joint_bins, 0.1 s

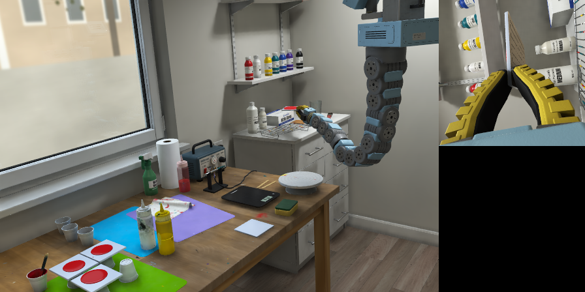R joints -10 2 -6 29 5 -7 73, 744 141 265, 96 18 19, 19 3 -98, 4. Torso joints 282. Base. Camera -1481 1005 716, 95 -17 -26, -19 -98 -8

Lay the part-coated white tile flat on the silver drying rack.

125 129 139 125 159 131 120 0 128 128 128 128
